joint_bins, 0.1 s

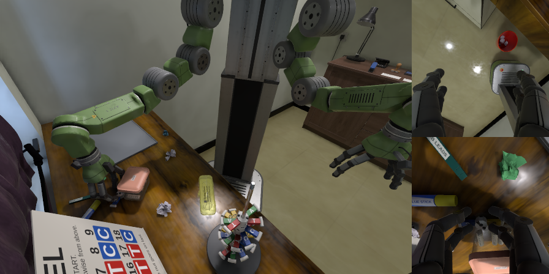R joints 25 17 44 28 151 116 -68, 549 -362 22, -2 20 -98, -100 -8 0, 30, tips 18 -23 146, 18 23 147, -18 23 146, -18 -22 146. L joints 35 -35 83 71 105 165 160, 358 389 156, 0 0 -100, 0 -100 0, 126, tips 18 74 147, 18 -74 147, -18 -74 147, -18 74 147. Torso joints 693. Base. Camera 840 27 579, -76 -19 -63, -27 96 3

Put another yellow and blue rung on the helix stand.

128 128 127 128 128 127 128 61 128 128 128 128 128 128 128 128 128 128 128 128 128 128 128 128 128 128 128 255 128 128 128 128 128 128 128 128 128 128 128 128 128 128 128 128
